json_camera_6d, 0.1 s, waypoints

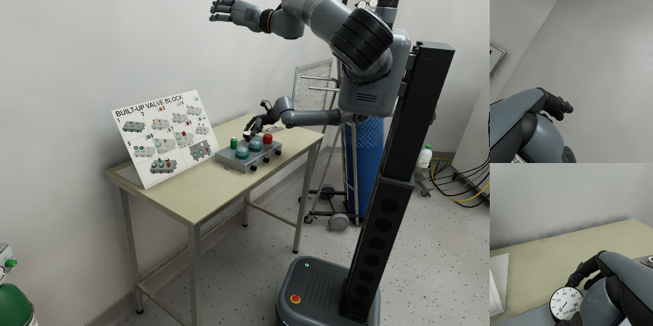R 18 -132 1462, -58 80 16, -25 -36 90, 26, tips 17 16 123, 26 72 124, 6 45 64, -14 43 56. L -41 -468 995, -44 -24 86, 86 16 49, 96, tips 17 13 122, 29 -106 123, 6 -107 125, -18 -107 121. Base. Camera 1493, 5 -88 -47
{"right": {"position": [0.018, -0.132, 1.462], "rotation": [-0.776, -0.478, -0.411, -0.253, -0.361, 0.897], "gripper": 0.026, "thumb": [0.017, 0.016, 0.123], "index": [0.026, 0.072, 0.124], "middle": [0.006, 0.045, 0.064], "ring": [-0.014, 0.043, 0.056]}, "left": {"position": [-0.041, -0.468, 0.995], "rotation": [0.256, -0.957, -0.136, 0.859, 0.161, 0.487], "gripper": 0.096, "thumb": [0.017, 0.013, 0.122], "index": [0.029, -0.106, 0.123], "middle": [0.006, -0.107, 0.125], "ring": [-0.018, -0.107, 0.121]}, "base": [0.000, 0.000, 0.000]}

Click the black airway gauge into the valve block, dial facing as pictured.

{"right": {"position": [0.019, -0.135, 1.462], "rotation": [-0.787, -0.469, -0.400, -0.246, -0.356, 0.901], "gripper": 0.011, "thumb": [0.020, 0.049, 0.115], "index": [0.023, 0.042, 0.113], "middle": [0.006, 0.044, 0.064], "ring": [-0.013, 0.043, 0.056]}, "left": {"position": [-0.041, -0.468, 0.995], "rotation": [0.256, -0.957, -0.136, 0.859, 0.161, 0.487], "gripper": 0.096, "thumb": [0.017, 0.013, 0.122], "index": [0.029, -0.106, 0.124], "middle": [0.006, -0.107, 0.125], "ring": [-0.018, -0.107, 0.121]}, "base": [0.000, 0.000, -0.001]}
